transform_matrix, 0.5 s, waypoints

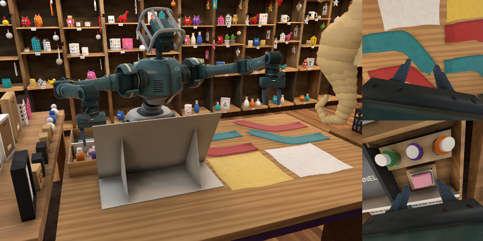R 375 -503 84, 0 0 -100, -24 -97 0, 64. L 602 290 181, 14 -10 -99, -57 -82 0, 56. Base. Camera 1496 -788 560, -80 51 -33, 54 84 -1
right matrix: 0.971 -0.241 0.001 0.375 -0.241 -0.971 0.002 -0.503 0.000 -0.003 -1.000 0.084; gripper: 0.064
left matrix: 0.808 -0.573 0.139 0.602 -0.564 -0.820 -0.096 0.290 0.169 0.000 -0.986 0.181; gripper: 0.056
base: 0.000 0.000 0.000

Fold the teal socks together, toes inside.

right matrix: 0.971 -0.241 -0.001 0.375 -0.241 -0.971 0.003 -0.502 -0.001 -0.003 -1.000 0.109
